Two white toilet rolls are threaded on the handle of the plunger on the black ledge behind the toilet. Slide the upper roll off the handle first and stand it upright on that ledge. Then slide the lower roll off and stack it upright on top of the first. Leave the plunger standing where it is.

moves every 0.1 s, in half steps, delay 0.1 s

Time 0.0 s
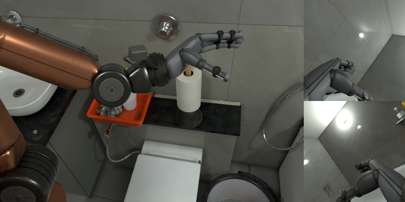C548 R528608218545495589588486455081t513490603i518589604m503590605r489590602e429566184 L528573342592500461461511408081t513510603i518411604m503411605r489410602e406548341

hold
Lt500501500i500498500
Lt500507497i500492496m500495498r500498499
Lt500513493i500486492m500490494r500492496
Lt499517489i500481487m500483488r500488493
Lt500514489i500485490m500487491r500483488
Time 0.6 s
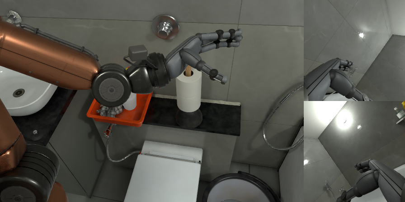C548 R528608218545495589588486455081t513490603i518589604m503590605r489590602e429566184 L528573342592500461461511408081t513520599i518403601m503403601r489405600e406548341

Li500491492m500491493
Li500496495m500494495r500492493
Lt500502498m500496497
hold
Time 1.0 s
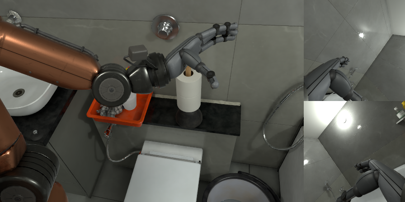C548 R528608218545495589588486455081t513490603i518589604m503590605r489590602e429566184 L528573342592500461461511408081t513530590i518390590m503391592r489390589e406548341

L500500503
L507506513499494502500
L517518534498486503500
L525532555497478508500
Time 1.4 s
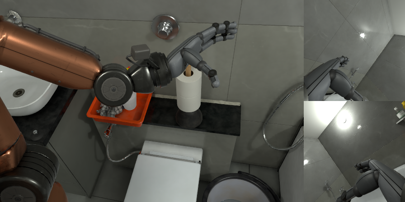C548 R528608218545495589588486455081t513490603i518589604m503590605r489590602e429566184 L529574344593500464464510407081t512531589i518390589m503389591r489389588e407548341

L530546579494470511500e558492494
L529562603495460514500e572496495
L523580624493452515500e584504509
L510598640491448518500e588514523
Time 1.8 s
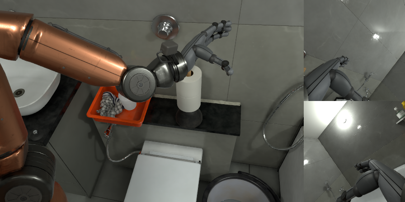C548 R528608218545495589588486455081t513490603i518589604m503590605r489590602e429566184 L535586364599508489488505401081t512532589i518390589m503389591r489389588e420547341

L489616654488442521500
L466630658489436524500
L441638654488436526500e574546558
L419640643485436526500e558554568
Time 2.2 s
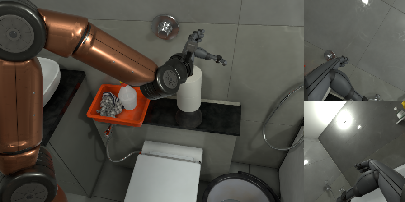C548 R528608218545495589588486455081t513490603i518589604m503590605r489590602e429566184 L531613399592525531532499405081t512532589i518390589m503389591r489389588e439552348

L399638629482436526500e544558570
L395626603482444524500e529556563
L397608580484452521500e516554558
L409586558486460517500e508546549
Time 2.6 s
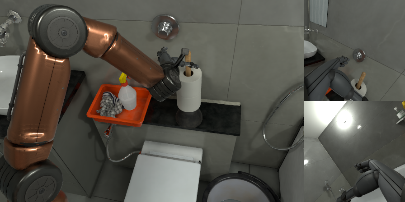C548 R528608218545495589588486455081t513490603i518589604m503590605r489590602e429566184 L508643425564546561570497429081t512532589i518390589m503389591r489389588e449564362

L428564538489470514500e503534535
L454540520493480509500e501522521
L479518507
hold
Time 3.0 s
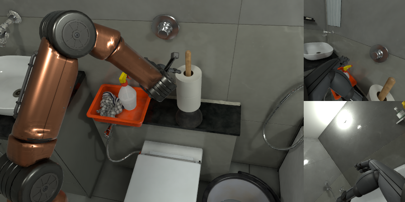C548 R528608218545495589588486455081t513490603i518589604m503590605r489590602e429566184 L494655433546556569583500444081t512532589i518390589m503389591r489389588e450572370

hold
hold
L500500500
R500508500e500508500 L500506500e500508500
R500520500e500520500 L500518500e500520500
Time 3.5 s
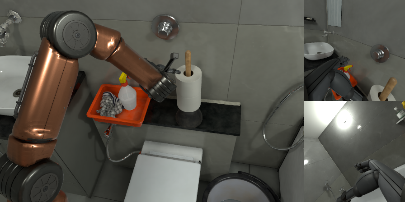C548 R528608218545495589588486455081t513490603i518589604m503590605r489590602e429566184 L494655433546556569583500444081t512532589i518390589m503389591r489389588e450572371

R500532500e500532500 L500532500e500534500
R500542500e500540500 L500542500e502542501
R498550499e504546498 L500550500e504548505
R498548499e502546497 L500550500e504548505
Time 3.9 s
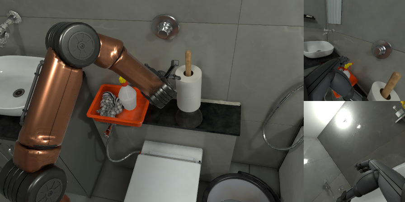C548 R528616218545495589588486455081t513490603i518589604m503590605r489590602e429572184 L494664433546556569583500444081t512532589i518390589m503389591r489389588e450579371

R500544500e501542498 L500544500e502544501
R499540502e500540500 L500540500e501540498
R499538502e500540500 L500538500e500540500
R500538500e499540502 L498536499e498538499
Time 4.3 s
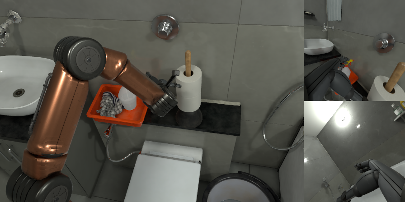C548 R528626218545495589588486455081t513490603i518589604m503590605r489590602e430582184 L494674433546556569583500444081t512532589i518390589m503389591r489389588e450588371

R500540500e500542500 L498540499e500540500
R498538499e500540500 L500540500e500540500
R500538500e499538502 L499538502e500540500
R500540500e500540500 L499538502e500540500
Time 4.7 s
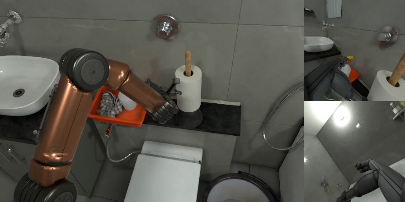C548 R528635218545495589588486455081t513490603i518589604m503590605r489590602e430591184 L494682433546556569583500444081t512532589i518390589m503389591r489389588e450597371

R500540500e500540500 L500540500e500540500
R500538500e500540500 L500540500e500540500
R500538500e497540500 L500538500e500540500
R498534499e496538502 L500534500e497536498
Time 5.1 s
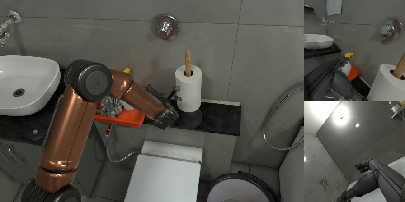C548 R528644218545495589588486455081t513490603i518589604m503590605r489590602e430600184 L494691433546556569583500444081t512532589i518390589m503389591r489389588e450606371

R498524499e494532505 L498524499e496530495
R500512500e495518504 L498512499e498516496
hold
hold
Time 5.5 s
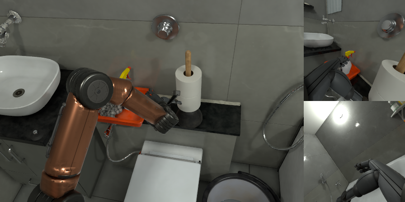C548 R528648218545495589588486455081t513490603i518589604m503590605r489590602e429606184 L494695433546556569583500444081t512532589i518390589m503389591r489389588e449612370

hold
hold
Lt500499500i500501501m500502501r500501501
L505502504505500496500t500496503i500502502m500501501r500504503
L511504509509500492500t500488508i500507505m500504502
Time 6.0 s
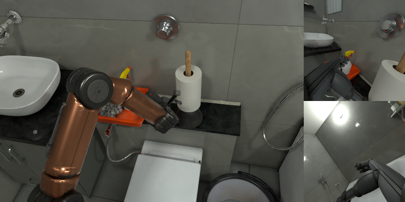C548 R528648218545495589588486455081t513490603i518589604m503590605r489590602e429606184 L494696433546556569583500444081t512531589i518390589m503390591r489390588e450612371

L517506514515500487500t500497503i500501500m500501500
L522508517521498483500t500489507i500507504m500505502
L525508520522498482500t500504498i500500501m500501502
L527508521525498481500t500496502i500504503m500502501
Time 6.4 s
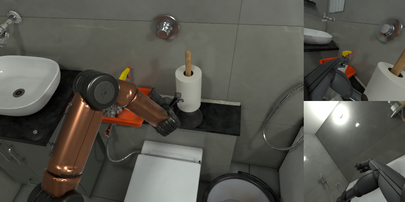C548 R528648218545495589588486455081t513490603i518589604m503590605r489590602e429606184 L499697436551541576583498445081t512522596i518396593m503394593r489393591e454620374

L527508521526498480500t500506496i500498499m500499500
L527510521526500480500
L525508520523500480500m500499500
L524508518521500483500
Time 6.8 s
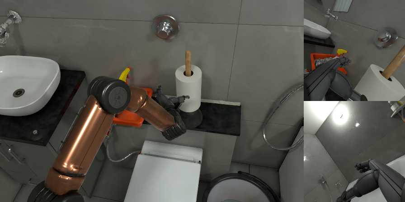C548 R528648218545495589588486455081t513490603i518589604m503590605r489590602e429606184 L504698440554521581583497445081t512526594i518395594m503394594r489393591e459628377

L517506514517500488500
L513504510512500491500
L506500505506500495500
hold
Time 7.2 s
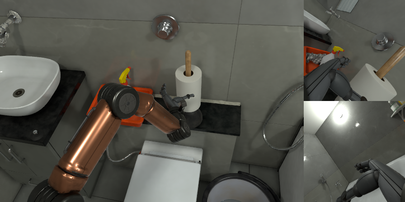C548 R528648218545495589588486455081t513490603i518589604m503590605r489590602e429606184 L508698444556505583583495444081t512527593i518394593m503393594r489393591e463636379

hold
hold
L512500517
L525502532
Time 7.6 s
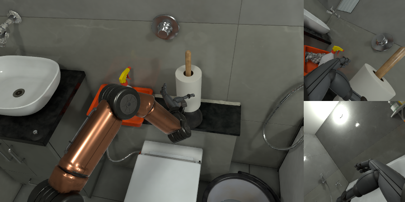C548 R528648218545495589588486455081t513490603i518589604m503590605r489590602e429606184 L509698444556504583583495444081t512527593i518394593m503393594r489393591e463637379

L532504543
L536502545
L529500538
L518500526
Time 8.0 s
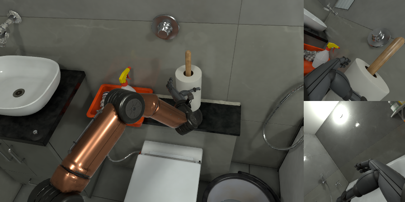C548 R528648218545495589588486455081t513490603i518589604m503590605r489590602e429606184 L516699454556504583583495445081t512527592i518394593m503393594r489393591e466643380

L512500520
L511500516
hold
hold
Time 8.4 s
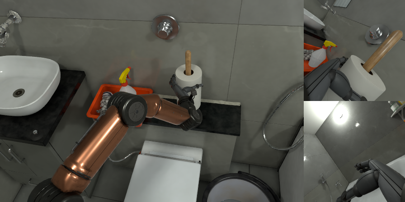C548 R528648218545495589588486455081t513490603i518589604m503590605r489590602e429606184 L519699458555504583583495445081t512527592i518394593m503393594r489393591e467647380

L500498500
Lt500498501i500501500r500502502
Lt501488507i500507504m500504502
L500500500t501474512i499514507m500508503
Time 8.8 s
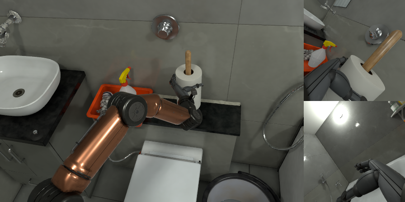C548 R528648218545495589588486455081t513490603i518589604m503590605r489590602e429606184 L519699458556504583583495445081t512526593i518395593m503393594r489394592e467647380

Lt501476510i499513506m500508503r500504503
Lt500485506r500505503
Lt500496502i500508504r500504503
Lt500499500i500507503m500503502r500503502
